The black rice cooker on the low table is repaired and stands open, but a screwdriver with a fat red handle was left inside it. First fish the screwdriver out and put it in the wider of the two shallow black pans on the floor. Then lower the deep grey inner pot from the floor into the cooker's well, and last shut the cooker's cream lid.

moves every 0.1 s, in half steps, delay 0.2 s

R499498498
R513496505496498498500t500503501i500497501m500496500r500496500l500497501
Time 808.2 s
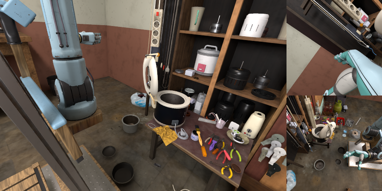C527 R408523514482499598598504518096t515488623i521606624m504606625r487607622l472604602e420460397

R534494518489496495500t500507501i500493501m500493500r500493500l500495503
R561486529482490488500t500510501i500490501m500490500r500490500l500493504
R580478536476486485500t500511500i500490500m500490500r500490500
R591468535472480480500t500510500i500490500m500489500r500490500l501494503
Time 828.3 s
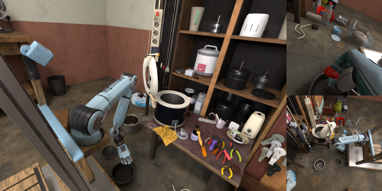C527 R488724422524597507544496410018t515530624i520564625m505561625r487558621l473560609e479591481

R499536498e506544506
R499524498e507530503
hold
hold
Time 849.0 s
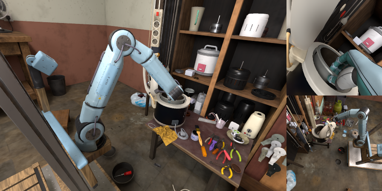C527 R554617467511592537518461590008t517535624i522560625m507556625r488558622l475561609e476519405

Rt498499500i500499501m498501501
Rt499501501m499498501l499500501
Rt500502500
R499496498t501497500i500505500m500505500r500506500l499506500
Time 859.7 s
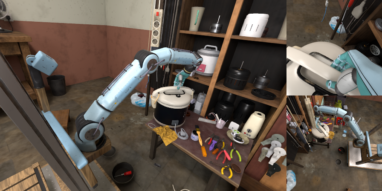C527 R569601486480594472486526596030t515523624i521569625m504568626r487567622l473566609e507543424

R509518496499502513500
R508518494498502511500
R507518493
R503510493497502499500
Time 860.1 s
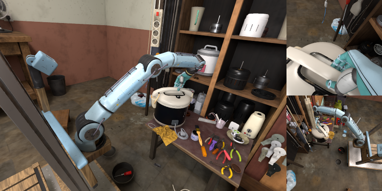C527 R570603487474592471484525596030t516523624i522569625m504567626r487567622l473566609e511549425

R497498492499502491500t500538484i498476492m501491496l499498500
R492486496501502487500
hold
hold
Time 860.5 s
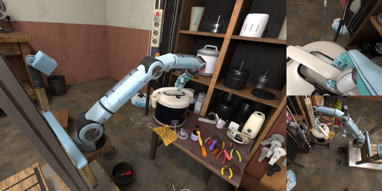C527 R570604486474592470485526595025t517526624i521569625m504563624r487564621l473568609e510547425

Rt500535486r501493497l500494499
hold
hold
R494488499t499527491i500482495m501495499r501495498l501496499
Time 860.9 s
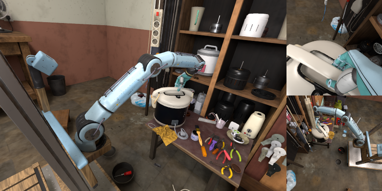C527 R570604486477593471486527595025t517526624i520569625m504564624r487565621l472568610e509546424

R494486499t499510498i500494499m500498500r500498500l500499500
Rt500499500i500501500m500500499r500501500l500501500
R497482499m500500499
R496468498m500500499r500500499l500501500
R494450494506502498500t500499500i500499500m500500499r500500499
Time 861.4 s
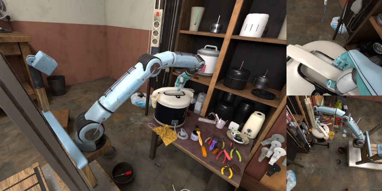C527 R570603486477593471486527595030t517524624i520572626m504566625r487567622l472570609e509546424

R489428483514506495500t500497499i500500499m500501498r500501499l500502500
R485416471523510494500t500493499i500504499m501502497r501505499l500507500
R480430456527514494500t499492500i500508499m501507498r501510499l500510500
R473438449533518492500t499491501i500510500m500511501r501511500l500510500
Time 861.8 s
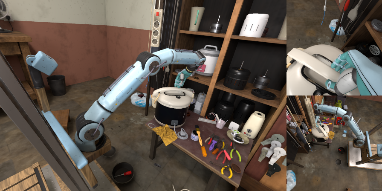C527 R569594484477595477489521597036t517521623i520574625m504570624r487571621l472573610e506540420

R468446442539520490500t499494501i500506500m500508501l500507500
R467456440541522489500i500502501
R467464440542524486500i500499500
R465470441540524485500
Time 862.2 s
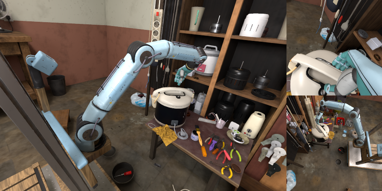C527 R565586477480598496498504600054t515513624i521583625m504581625r488581621l472583610e497530409

R467476440538526484500
R465480441538526484500
R465484441537526483500
R465486441535526481500
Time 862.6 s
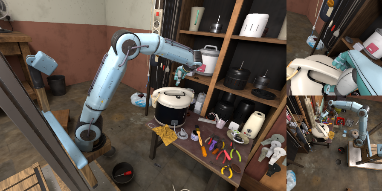C527 R560581467491597524513478597054t515512624i520581625m504581625r488581621l472584610e478517394

R466490443535526481500
R468494445533526480500
R471496450529526483500
R474498455525524483500
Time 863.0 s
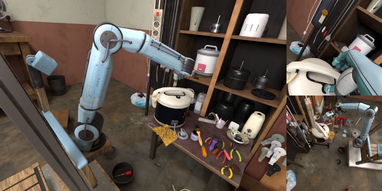C527 R555579460504591541522459589054t515512624i521581625m504581625r488581621l472584610e466513390

R478498464522518485500
R482498473517514489500
R487498485510508493500
R493498493505504497500
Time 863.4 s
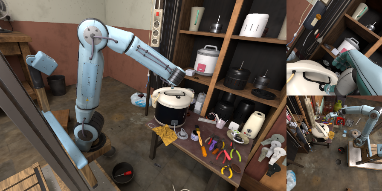C527 R552579453519582553529443577054t515512624i521581625m504581625r488581621l472584610e453511387

hold
hold
hold
hold
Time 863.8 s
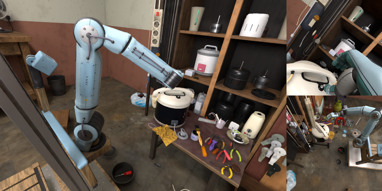C527 R551579452521581555529441576054t515512624i521581625m504581625r488581621l472584610e452511387

hold
hold
hold
hold
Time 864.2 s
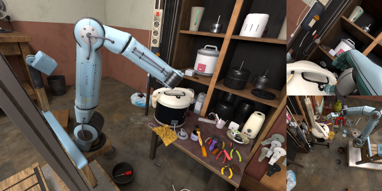C527 R551579452521581555529441576054t515512624i521581625m504581625r488581621l472584610e452511387

hold
hold
hold
hold
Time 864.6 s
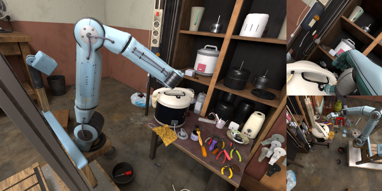C527 R551579452521581555529441576054t515512624i521581625m504581625r488581621l472584610e452511387

done
